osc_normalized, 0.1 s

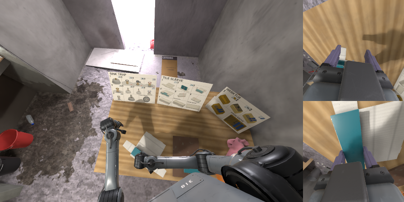R 179 64 59, 0 0 -100, 49 -87 0, 58. L 447 148 145, 0 0 -100, 50 -87 0, 76. Base. Camera 213 -27 989, 36 -18 -91, -45 -89 0

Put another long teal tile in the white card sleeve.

[-0.001, -0.002, -0.006, 0.000, 0.000, 0.000, -0.01, 0.000, 0.000, 0.000, 0.000, 0.000, 0.000, -0.62, 0.000, 0.000, 0.000]
